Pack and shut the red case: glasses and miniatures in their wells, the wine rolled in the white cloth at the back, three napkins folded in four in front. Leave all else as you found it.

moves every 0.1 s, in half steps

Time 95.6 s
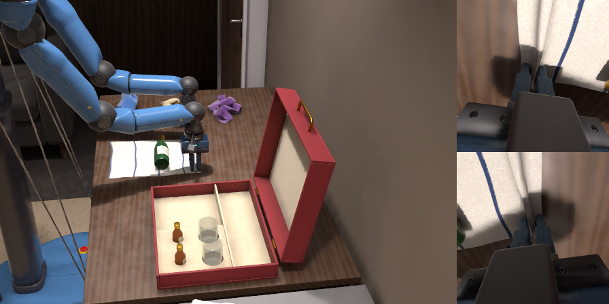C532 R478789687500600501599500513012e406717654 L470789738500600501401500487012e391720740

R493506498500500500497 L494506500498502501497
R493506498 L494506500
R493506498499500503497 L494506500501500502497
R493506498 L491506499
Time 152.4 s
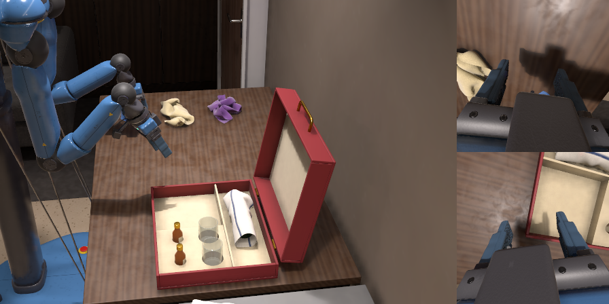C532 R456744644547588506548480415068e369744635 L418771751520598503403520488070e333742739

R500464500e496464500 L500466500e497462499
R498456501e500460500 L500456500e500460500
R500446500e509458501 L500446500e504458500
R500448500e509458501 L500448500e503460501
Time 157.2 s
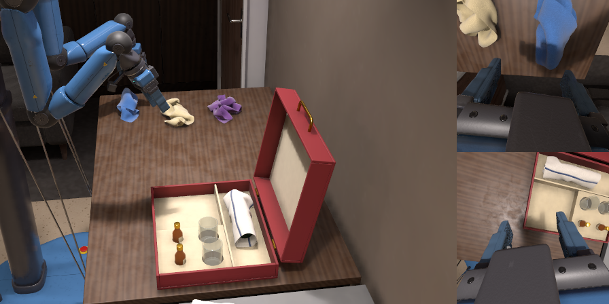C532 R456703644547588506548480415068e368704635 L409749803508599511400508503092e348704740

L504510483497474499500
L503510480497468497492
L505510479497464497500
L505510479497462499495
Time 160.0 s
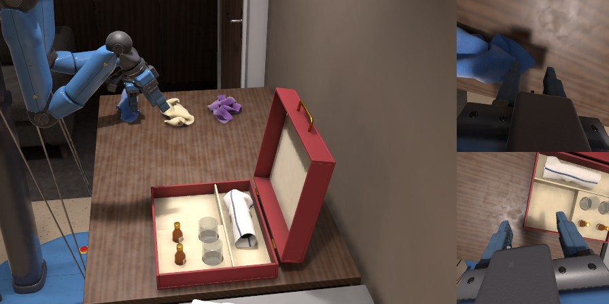C532 R456703644547588506548480415068e368704635 L410776775500600504532504405037e340703736

L481538496499472503500
L489526498500480500500
L496512500500490500500
hold
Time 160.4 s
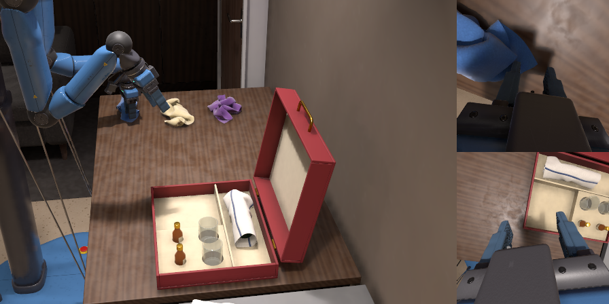C532 R456703644547588506548480415068e368704635 L407782774498600504546504411037e340703736

hold
hold
L500504500
L500508500
L500512500
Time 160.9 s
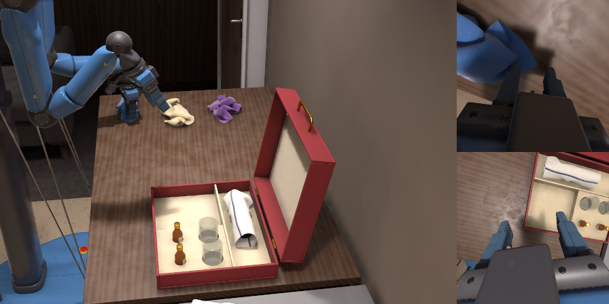C532 R456703644547588506548480415068e368704635 L407783774498600503546504411037e340703736

L500516500
L500518500
L497518499
L500516500
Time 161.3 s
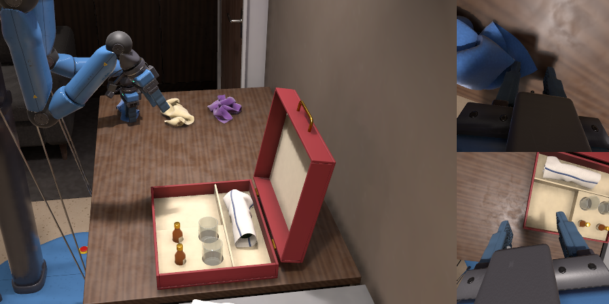C532 R456703644547588506548480415068e368704635 L407787774498600503546504411037e341703737

L500516500
L500512500
L500508500
hold
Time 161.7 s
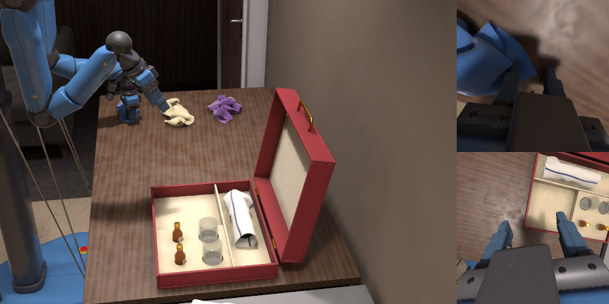C532 R456703644547588506548480415068e368704635 L407789774498600503546504411037e342703737

hold
L500504500
hold
L500504500500500500495
hold
L501506502
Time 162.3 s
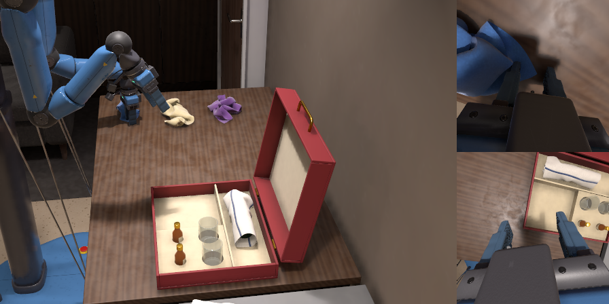C532 R456703644547588506548480415068e368704635 L407789774499600503546503411037e342703737

hold
L499506503503500501494
hold
L498506505500500500495
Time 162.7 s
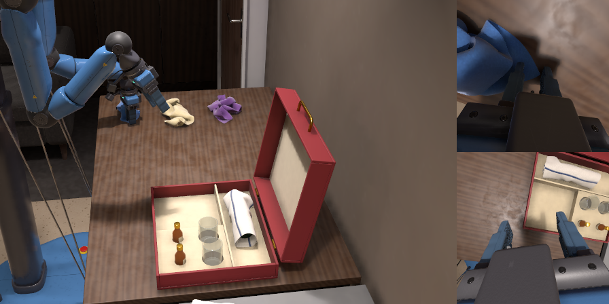C532 R456703643547588506548480415068e368704635 L407789774498600503546504411027e342703737

hold
L497504503501500502495
hold
L498506501
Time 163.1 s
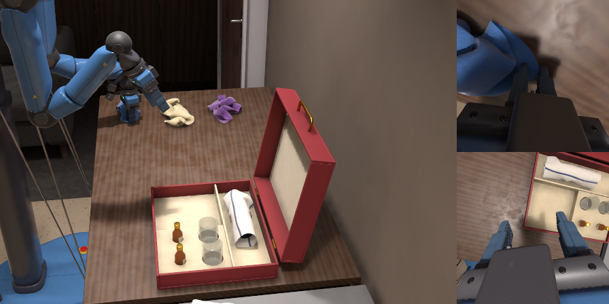C532 R456703644547588506548480415068e368704635 L407789775498600504546504411017e342703737

L498506501500500500496
hold
L498506501
L498506501498500501496
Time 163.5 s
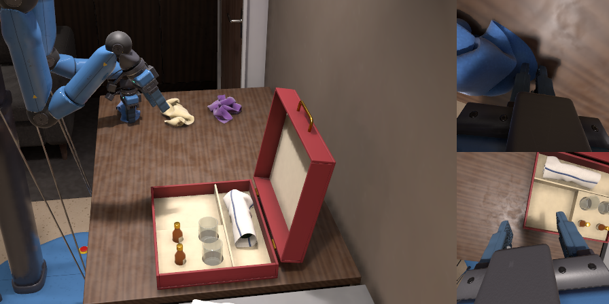C532 R456703644547588506548480415068e368704635 L407789775498600504546504411013e342703737

hold
hold
hold
L498506501500500500497
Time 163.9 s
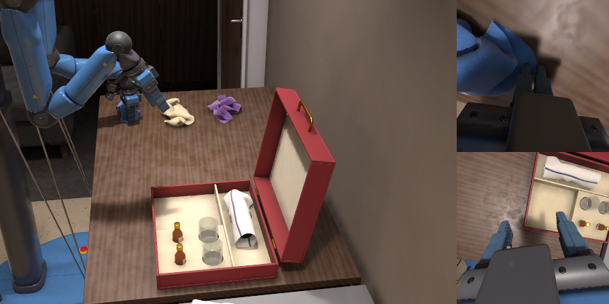C532 R456703644547588506548480415068e368704635 L407789775498600504546504411004e342703737

hold
L498506501498500501504
hold
L498506501500500500495
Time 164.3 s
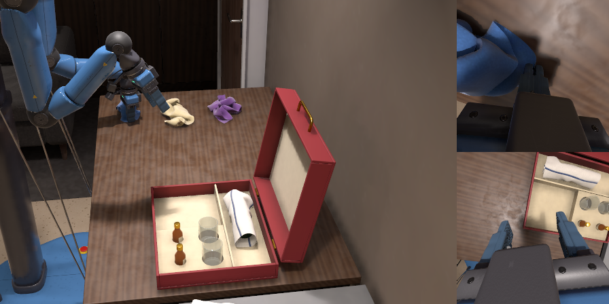C532 R456703644547588506548480415068e368704635 L407789775498600504546504411003e342703737

hold
hold
hold
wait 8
L497498499
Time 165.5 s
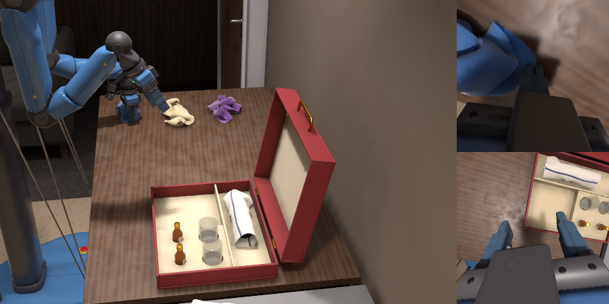C532 R456703644547588506548480415068e368704635 L407789775498600504546504411002e342703737

L497490497
L500480496
L502472493
L501470491
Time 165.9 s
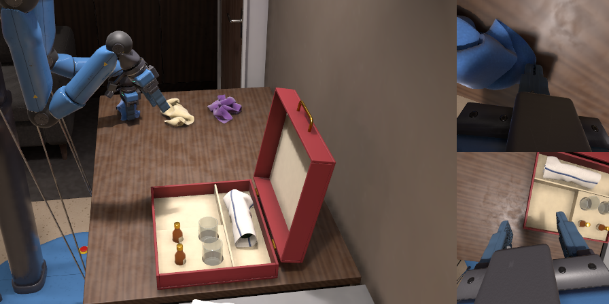C532 R456703644547588506548480415068e368704635 L407786775498600504546504411002e340703736

L501470491
L502476495
L501486497
L499494498
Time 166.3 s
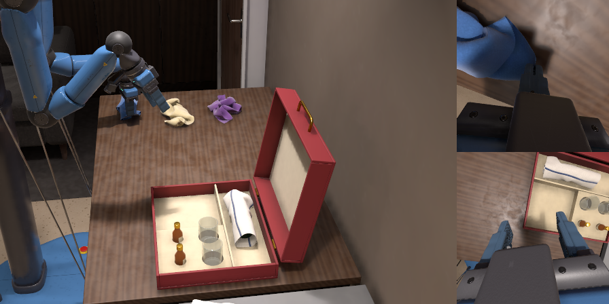C532 R456703644547588506548480415068e368704635 L407780773498600504546504411002e339703736

hold
hold
L506480493499502498500
L511458485500506494500
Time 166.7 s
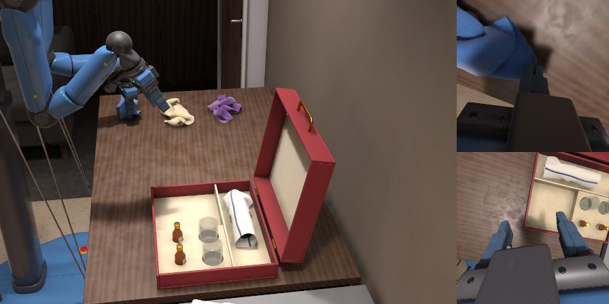C532 R456703644547588506548480415068e368704635 L408778773499600504545504411002e338703736

L516438475501510491500
L521424471502512489500
L524418467501512487500
L526418466499514486500
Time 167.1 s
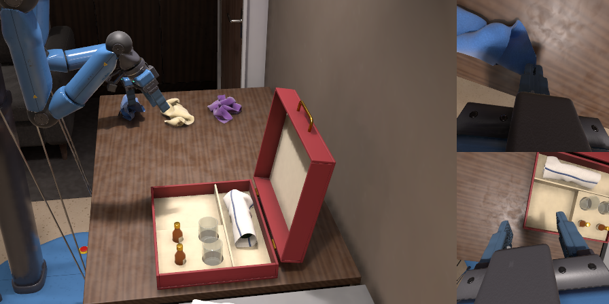C532 R456703644547588506548480415068e368704635 L411765767506600505539502408002e333702735

L527420464499514487500
L530424462501514487500
L535428458501516485500
L538430455501518485500
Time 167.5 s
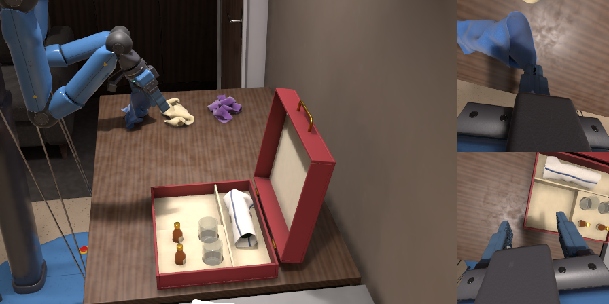C532 R456703644547588506548480415068e368704635 L418746758519598504527499404002e331702737

L544432453501520485500
L545434450501520485500
L547436450501520485500
L547436450501518485500
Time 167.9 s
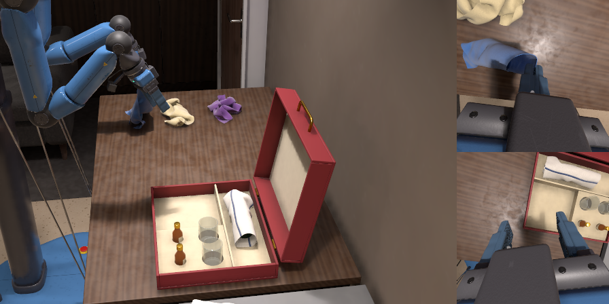C532 R456703644547588506548480415068e368704635 L428731747530595502512498401002e336703741

L546436448501518485500
L546438448502520484500
L548438447502520482500
L548438447501520485500
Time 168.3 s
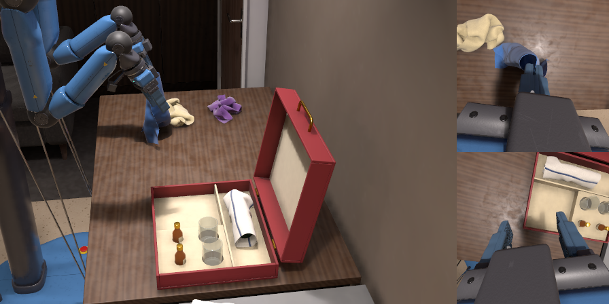C532 R456703644547588506548480415068e368704635 L438717736542591498498499400002e345704742

L551440448501520485500
L553442447501518487500
L552444446501514491500
L554446445498512494500
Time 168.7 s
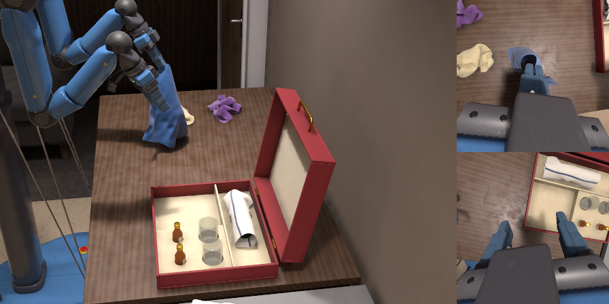C532 R456703644547588506548480415068e368704635 L450704724550587493485501401002e360703740

L556450446498512494500
L556452446499512496500
L556450444499510496500
L556450446499510496500
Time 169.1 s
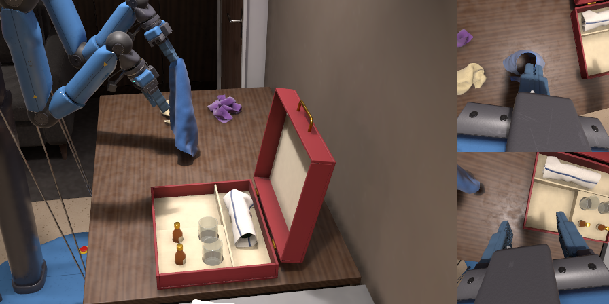C532 R456703644547588506548480415068e368704635 L462693712551585488477500403002e378699734

L556450446498510494500
L556452446498512494500
L556452444499512496500
L554452447499510496500
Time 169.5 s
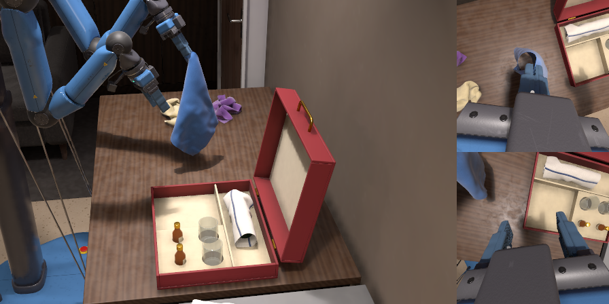C532 R456703644547588506548480415068e368704635 L475682700552583483469500405002e393692727

L544462457499508496500
L528474472499506496500
L514486486
hold
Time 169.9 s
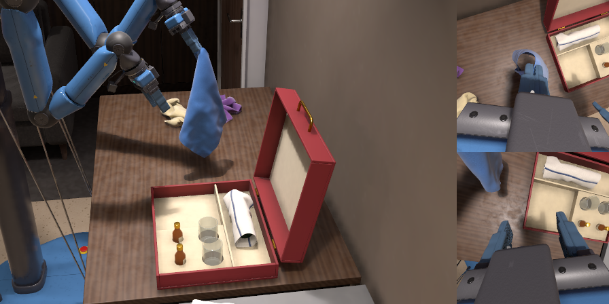C532 R456703644547588506548480415068e368704635 L482676693553582480465500406002e400687723

hold
hold
hold
hold
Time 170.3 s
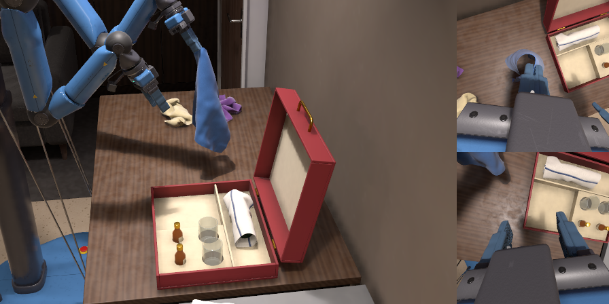C532 R456703644547588506548480415068e368704635 L482676693554582480465500406002e400687723

hold
hold
hold
hold
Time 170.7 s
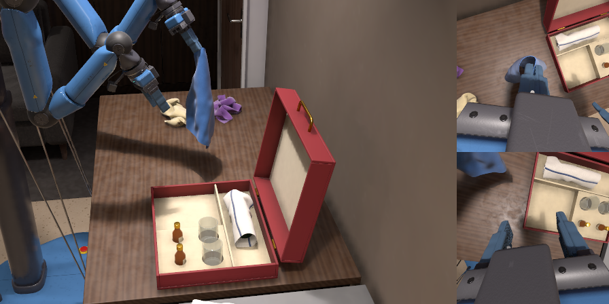C532 R456703644547588506548480415068e368704635 L482676693554582480465500406002e400687723

hold
hold
hold
hold
